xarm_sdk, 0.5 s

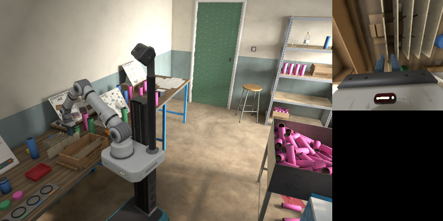R 79 -606 104, 0 -1 -100, 21 -98 1, 18. Base. Camera 837 917 1057, -73 -53 -43, -59 81 1
arm.set_servo_cartesian([78.8, -606.5, 103.9, 179.5, 0.0, 12.1])
arm.set_gripper_position(140)
base.move(0.0, 0.0, 0.0)

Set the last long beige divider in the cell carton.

arm.set_servo_cartesian([78.7, -606.7, 65.2, 179.5, 0.0, 12.3])
arm.set_gripper_position(1)
base.move(0.3, 0.0, 0.0)
